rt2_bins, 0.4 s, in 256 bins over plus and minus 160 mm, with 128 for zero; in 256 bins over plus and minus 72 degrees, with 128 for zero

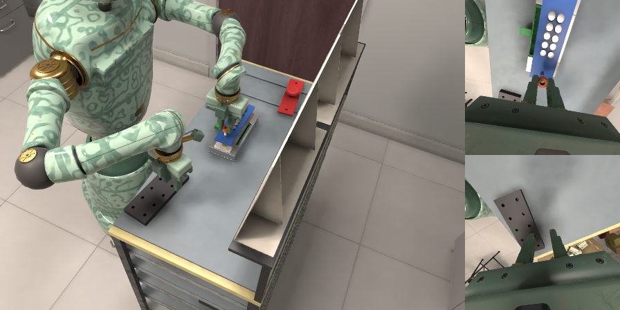R 484 -309 128, 0 0 -100, 97 -26 0, 30. L 527 -66 130, 0 0 -100, 100 -1 0, 18. Base. Camera 845 -808 984, -23 59 -77, 91 41 4

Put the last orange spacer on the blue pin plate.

0 128 128 128 128 128 128 185 128 128 110 128 128 128 219 128 128 128
